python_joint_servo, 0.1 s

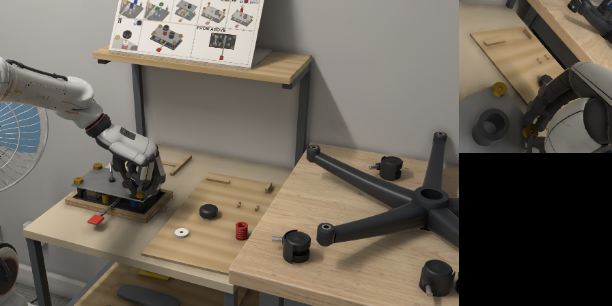R joints -9 -7 123 -61 68 75, 522 -46 79, 1 0 -100, 46 -89 0, 11, tips 16 50 175, 35 81 177, 8 85 177, -14 61 79, -31 59 72. Torso joints 342. Base. Camera -494 -785 785, 81 39 -44, 43 -90 1
arm.servo_j([-0.160, -0.116, 2.150, -1.065, 1.182, 1.306])
arm.gripper.move(0.011)
arm.move_thumb(0.016, 0.050, 0.175)
arm.move_index(0.035, 0.081, 0.177)
arm.move_middle(0.008, 0.085, 0.177)
arm.move_ring(-0.014, 0.061, 0.079)
arm.move_little(-0.031, 0.059, 0.072)
torso.move(0.342)
base.move(0.000, 0.000, 0.000)

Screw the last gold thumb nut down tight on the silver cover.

arm.servo_j([-0.176, -0.067, 2.102, -1.093, 1.296, 1.388])
arm.gripper.move(0.000)
arm.move_thumb(0.027, 0.081, 0.164)
arm.move_index(0.031, 0.068, 0.172)
arm.move_middle(0.008, 0.071, 0.171)
arm.move_little(-0.030, 0.059, 0.072)
